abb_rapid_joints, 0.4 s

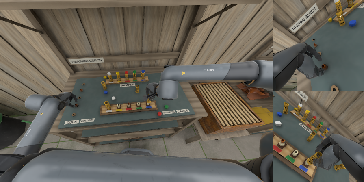R joints 82 67 -87 128 -131 59 -100, 451 -61 140, 1 4 -100, 97 23 1, 19, tips 17 28 124, 25 63 125, 6 63 124, -14 42 56. L joints -26 38 14 124 34 -63 14, 417 464 58, 0 0 -100, -99 -16 0, 12, tips 17 -27 124, 25 -67 125, 6 -44 75, -13 -40 66. Torso joints 734. Base. Head 3 53. Camera 124 4 621, 60 3 -80, 5 -100 0
T_ROB_R: MoveAbsJ [81.8,67.5,-87.5,127.5,-131.1,58.9,-100.2], vmax, fine, tool0;
T_ROB_R: g_MoveTo 18.8;
T_ROB_R: Set_thumb [16.6,27.7,123.5];
T_ROB_R: Set_index [25.0,63.0,124.8];
T_ROB_R: Set_middle [5.6,63.0,124.3];
T_ROB_R: Set_ring [-13.5,42.3,56.4];
T_ROB_L: MoveAbsJ [-26.4,38.3,13.9,123.6,33.8,-63.0,14.5], vmax, fine, tool0;
T_ROB_L: g_MoveTo 12.1;
T_ROB_L: Set_thumb [16.6,-26.5,123.7];
T_ROB_L: Set_index [25.3,-66.5,124.8];
T_ROB_L: Set_middle [5.6,-43.6,74.8];
T_ROB_L: Set_ring [-13.1,-39.9,66.5];
Set_torso [734.5];
Set_base [0.0,0.0,0.0];
Set_head [3.1,53.0];

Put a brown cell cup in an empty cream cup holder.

T_ROB_R: MoveAbsJ [78.9,65.7,-88.8,126.6,-136.3,58.1,-97.9], vmax, fine, tool0;
T_ROB_R: g_MoveTo 4.0;
T_ROB_R: Set_thumb [17.4,36.8,121.4];
T_ROB_R: Set_index [24.9,59.0,123.1];
T_ROB_R: Set_middle [5.6,58.8,122.6];
T_ROB_R: Set_ring [-13.4,42.4,56.3];
T_ROB_L: MoveAbsJ [-26.3,37.0,12.0,121.2,31.9,-60.2,13.8], vmax, fine, tool0;
T_ROB_L: g_MoveTo 6.2;
T_ROB_L: Set_thumb [17.3,-32.0,122.4];
T_ROB_L: Set_index [24.7,-61.5,123.5];
T_ROB_L: Set_middle [5.6,-43.8,73.0];
T_ROB_L: Set_ring [-13.1,-40.5,65.2];
Set_head [3.3,53.0];
